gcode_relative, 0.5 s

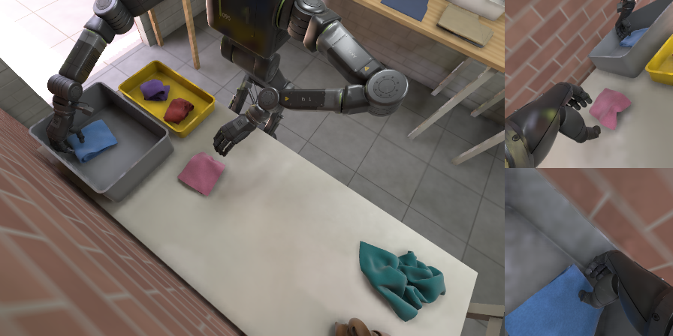R 694 -272 54, 4 1 -100, 99 11 4, 35, tips 15 22 124, 21 72 125, 4 72 125, -12 72 122, -27 74 109. L 377 202 152, 22 -10 -97, -90 37 -24, 49, tips 15 -15 124, 21 -79 125, 4 -80 126, -13 -79 121, -27 -82 109. Base. Camera 706 493 892, -38 -20 -90, -60 80 7

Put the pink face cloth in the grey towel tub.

T1 G91 G1 X-2.8 Y2.0 Z35.7 A0.0 B-3.2 C-0.6 S37.0
T1 M100 (thumb) -0.2 -1.4 0.0
T1 M100 (index) 0.0 0.9 0.0
T1 M100 (middle) 0.0 1.7 0.1
T1 M100 (ring) 0.0 1.6 0.0
T1 M100 (little) 0.0 1.0 0.0
T2 G91 G1 X0.0 Y0.0 Z0.0 A0.0 B0.0 C0.0 S49.8
